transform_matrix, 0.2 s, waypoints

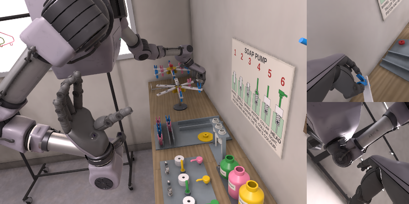R 70 -301 586, 60 -28 75, -75 12 65, 96, tips 15 -12 123, 26 105 124, 5 106 125, -16 106 122, -40 102 103. L 462 614 193, 0 1 -100, -95 32 0, 10, tips 14 -28 124, 22 -61 125, 5 -45 63, -12 -43 56, -28 -40 51. Base. Camera 177 -692 747, -2 90 -44, 99 -5 -14
right matrix: 0.277 -0.749 0.602 0.070 0.951 0.123 -0.285 -0.301 0.139 0.651 0.746 0.586; gripper: 0.096; thumb: 0.015 -0.012 0.123; index: 0.026 0.105 0.124; middle: 0.005 0.106 0.125; ring: -0.016 0.106 0.122; little: -0.040 0.102 0.103
left matrix: -0.317 -0.948 0.003 0.462 -0.948 0.317 0.010 0.614 -0.010 0.000 -1.000 0.193; gripper: 0.010; thumb: 0.014 -0.028 0.124; index: 0.022 -0.061 0.125; middle: 0.005 -0.045 0.063; ring: -0.012 -0.043 0.056; little: -0.028 -0.040 0.051
base: 0.000 0.000 0.000

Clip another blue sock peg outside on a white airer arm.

right matrix: 0.277 -0.749 0.601 0.070 0.951 0.123 -0.284 -0.301 0.139 0.651 0.747 0.586
left matrix: -0.317 -0.948 0.003 0.462 -0.948 0.317 0.011 0.614 -0.011 0.001 -1.000 0.187; gripper: 0.000; thumb: 0.017 -0.040 0.121; index: 0.021 -0.049 0.121
